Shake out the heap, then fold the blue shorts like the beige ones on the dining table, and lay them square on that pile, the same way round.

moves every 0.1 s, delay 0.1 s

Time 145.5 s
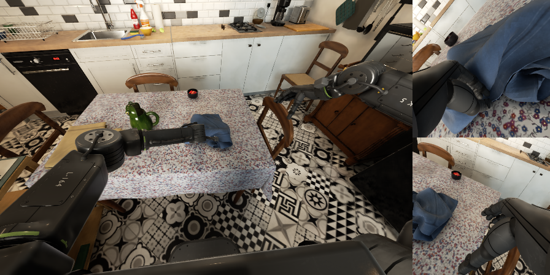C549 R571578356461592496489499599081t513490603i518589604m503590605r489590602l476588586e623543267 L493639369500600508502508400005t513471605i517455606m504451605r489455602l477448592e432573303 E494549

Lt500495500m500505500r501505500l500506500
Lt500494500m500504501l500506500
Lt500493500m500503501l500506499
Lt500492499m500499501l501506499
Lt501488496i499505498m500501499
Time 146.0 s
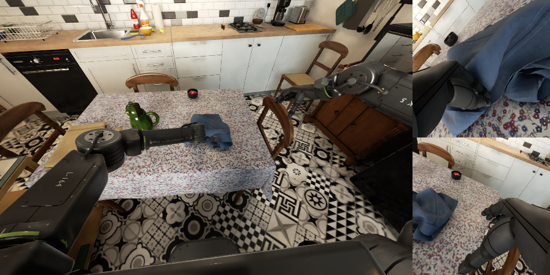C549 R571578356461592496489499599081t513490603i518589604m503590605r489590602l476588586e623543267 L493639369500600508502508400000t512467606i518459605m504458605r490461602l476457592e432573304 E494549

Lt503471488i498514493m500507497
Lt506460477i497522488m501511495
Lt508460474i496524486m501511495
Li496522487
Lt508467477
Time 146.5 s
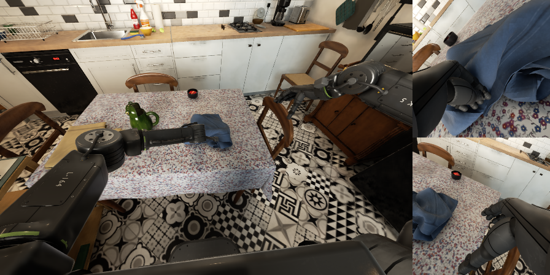C549 R571578356461592496489499599081t513490603i518589604m503590605r489590602l476588586e623543266 L493639369500600508502508400000t511454602i518461604m502460604r490462602l477461591e432573303 E494549

L499502499m502510495
Lt507470479
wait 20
L499498498t506477485i497516492m501506497r499496501l498497501
L499497498t503501500i499496501m500490502r498485503l495486503
L499493497t502532505i500472503m500469502r497465502l497470502
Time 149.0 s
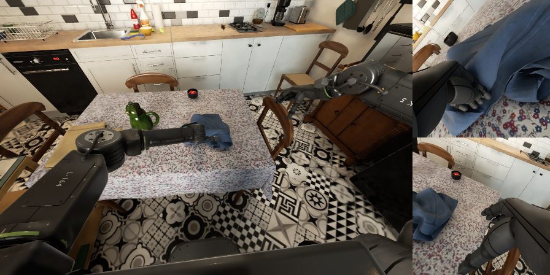C549 R571578356461592496489499599081t513490603i518589604m503590605r489590602l476588586e623543266 L493639369500600508502508400000t511451601i518461605m502460604r490460602l476459592e432573303 E494549

L499489497t501545504i500465501m501463502r498465500l501465498
L500484497i501467500m501465500r501474497
L500481498t501528499i499478497m503477496r503487497
L500480498i499487497m503486496l502495498
L499479499i499494499m501499500r501498500
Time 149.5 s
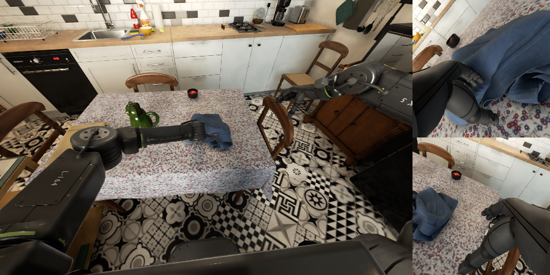C549 R571578356461592496489499599081t513490603i518589604m503590605r489590602l476588586e623543266 L493635368500600508502508400064t512496605i518423605m504417604r489422602l476422591e430571304 E494549

L500479499i499500500m499505501
L500480499i500503501m498507502
L501480500501500500500m499504501
L502480502501501500500e502489503
L504481504e502488502
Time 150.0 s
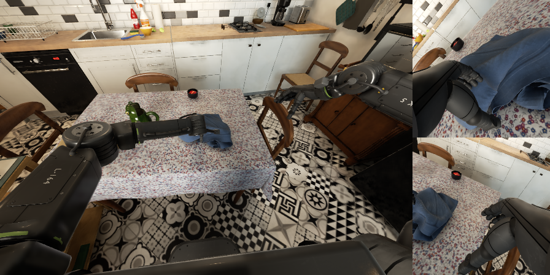C549 R571578356461592496489499599081t513490603i518589604m503590605r489590602l476588586e623543266 L494627368500600508502508400066t513500605i517421605m503421605r490421602l477420590e429568304 E494549

L505481505501501500500e505489503
L506482506e507490503
L506484506501501499500
L505487506
L503490504501501500500
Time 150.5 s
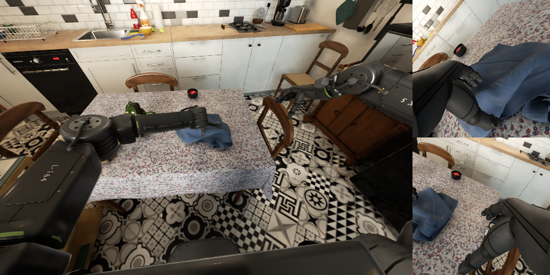C549 R571578356461592496489499599081t513490603i518589604m503590605r489590602l476588586e623543266 L496620370500600509501509400066t513500605i518422605m503421605r490421602l477420590e430564305 E494549

L502493502
hold
L500498500
hold
hold
hold
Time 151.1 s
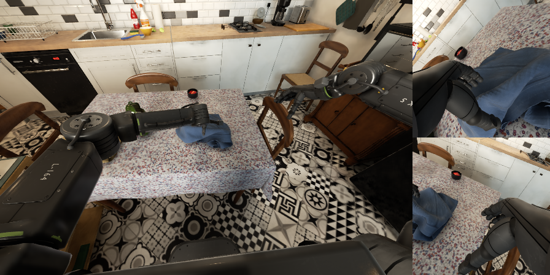C549 R571578356461592496489499599081t513490603i518589604m503590605r489590602l476588586e623543266 L497618372500600510500510400066t513500605i518422605m503421605r490421602l477420590e432562305 E494549

L499503499
L499507499
L499513499
L499517499
L499522500
L499525500
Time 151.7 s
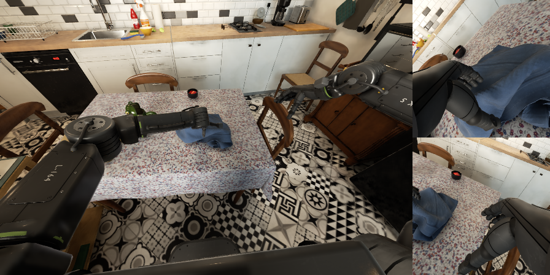C549 R571578356461592496489499599081t513490603i518589604m503590605r489590602l476588586e623543266 L497622372500600510500510400066t513500605i518422605m503421605r490421602l477420590e432564305 E494549

L499526500
L499524500
L499520499
L499515499
L499509499
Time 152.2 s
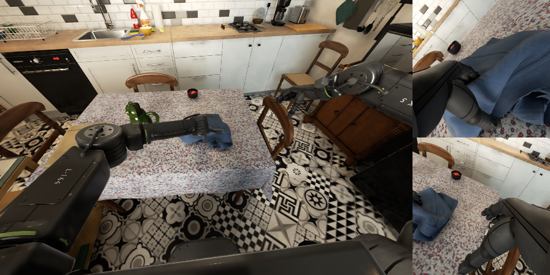C549 R571578356461592496489499599081t513490603i518589604m503590605r489590602l476588586e623543266 L497632372500600510500510400066t513500605i518422605m503421605r490421602l477420590e434570304 E494549

L499504499
Le501498500
hold
hold
hold
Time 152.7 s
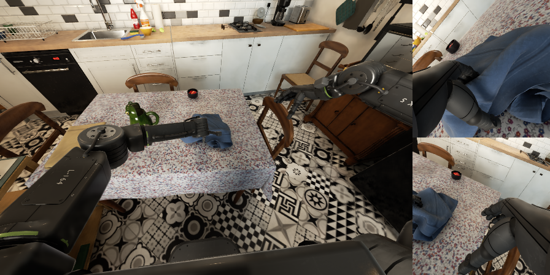C549 R571578356461592496489499599081t513490603i518589604m503590605r489590602l476588586e623543266 L497634372500600510500510400066t513500605i518421605m503421605r490421602l477420590e434571304 E494549

Lt500498500i500503500m500503500r500503500l500502501
Lt500495500i500505500m500505500r500505500l500504502
Lm500505500
Lt500496500i500505500m500505500r500505500l500504501
Lt500496500i500505500m500505500r500505500l500506500
Lt500496500i500505500m500505500r500505500
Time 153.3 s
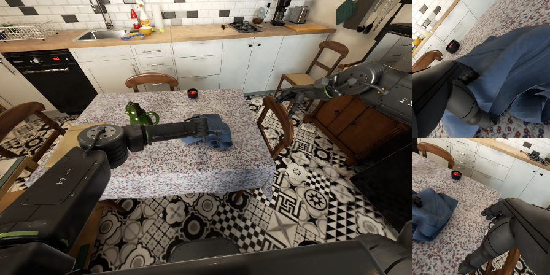C549 R571578356461592496489499599081t513490603i518589604m503590605r489590602l476588586e623543266 L497634372500600510500510400056t513496605i517426605m503427605r490426602l477425592e434571304 E494549

Lt500496500i500505500m500505500r500505500l500505500
Lt500496500i500505500m500505500r500505500l500506500
Lt500496500i500505500m500505500r500505500l500506500
Lt500496500i500505500m500505500r500505500l500505500
Lt500496500i500505500m500505500r500505500l500505500
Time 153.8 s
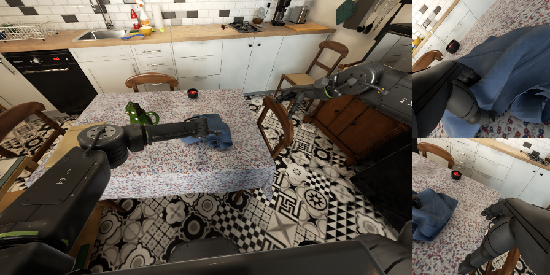C549 R571578356461592496489499599081t513490603i518589604m503590605r489590602l476588586e623543266 L497634372500600510500510400043t513490605i517433605m503434605r490434602l477434592e434571304 E494549

Lt500496500i500505500m500505500r500505500l500505500
Lt500495500i500505500m500505500r500505500l500505500
Lt500495500i500505500m500505500r500505500l500505500
Lt500495500i500506500m500505500r500505500l500505500
Lt500495500i500506500m500506500r500505500l500505500
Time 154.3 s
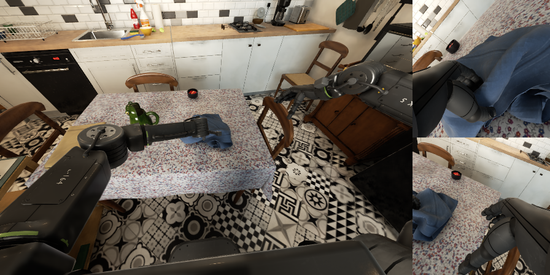C549 R571578356461592496489499599081t513490603i518589604m503590605r489590602l476588586e623543266 L497634372500600510500510400030t513484605i517440606m503442605r490441602l477442592e434571304 E494549

Lt500495500i500506500m500506500r500505500l500505500
Lt500495500i500506500m500506500r500505500l500505500
Lt500495500i500506500m500506500r500505500l500505500
Lt500495500i500507500m500506500r500505500l500505500
Lt500494500i500507500m500506500r500505500l500505500
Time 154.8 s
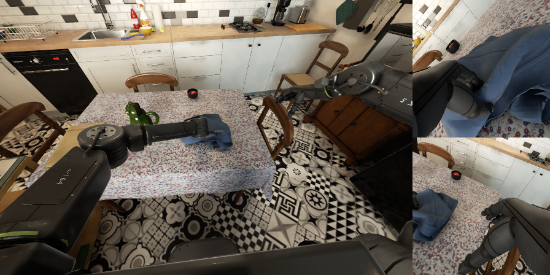C549 R571578356461592496489499599081t513490603i518589604m503590605r489590602l476588586e623543266 L497634372500600510500510400015t513477605i517448606m503450606r490449602l476449592e434571304 E494549

Lt500494499i500507499m500506499r500505500l500505500
Lt500494500i500508499m500507499r500505500l501505500
Lt500494499i500507498m500506499r500505500l501505500
Lt500495500i500506499m500506500r500505500l501505500
Lt500493499i500506498m500505499r500506500
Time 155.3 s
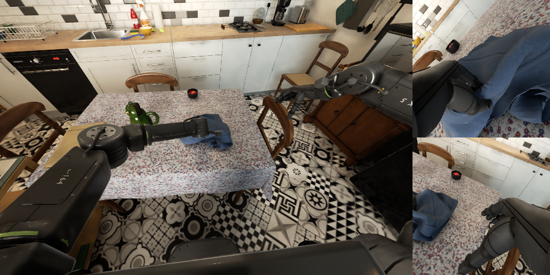C549 R571578356461592496489499599081t513490603i518589604m503590605r489590602l476588586e623543266 L497634372500600510500510400002t513471605i518456606m503458606r490456603l477457592e434571304 E494549

Lt501483494i499509497m501506497
Lt503468485i498517492m501510494
Lt506459474i497524487m502514491
hold
hold
